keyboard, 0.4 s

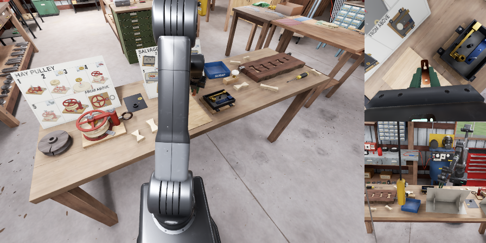R 76 565 755, 5 95 32, 95 5 -29, 19. Base. Camera 663, 0 74 67, 100 0 0

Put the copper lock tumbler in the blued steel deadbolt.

> d101 f3 s6 k1 e27 j1 x18
